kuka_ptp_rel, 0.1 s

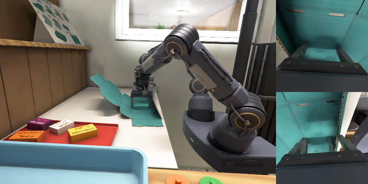R joints 28 14 30 110 -14 58 -82, 396 -208 61, -1 27 -96, -100 -1 0, 104. L joints -23 52 27 88 -31 48 -27, 417 -158 17, 1 -32 -95, 100 1 0, 92. Torso joints 399. Base. Camera 462 725 323, -3 -97 -25, -100 2 3

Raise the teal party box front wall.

R: PTP_REL {A1 0.86, A2 -2.45, A3 0.30, A4 2.18, A5 1.36, A6 -0.18, A7 -1.03}
R: GRIP(103.6)
L: GRIP(91.7)
